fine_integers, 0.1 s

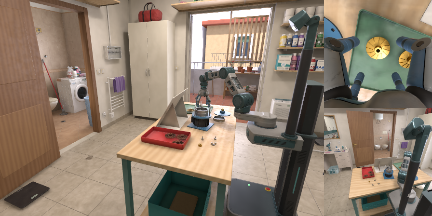R 572 -320 82, -1 1 -100, 89 -45 -1, 117, tips 0 -68 157, 68 0 157, 0 68 157, -67 0 157. Base. Camera 291 1435 585, 36 -88 -29, -93 -38 -1
57195,-32025,8241,-26665,-16436,19,11664,0,-6790,15704,6776,0,15738,0,6774,15740,-6722,0,15746,0,0,0

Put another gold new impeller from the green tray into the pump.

57205,-32034,7729,-26727,-16460,7,11682,0,-6782,15704,6795,0,15743,0,6808,15732,-6808,0,15740,-5,-1,4
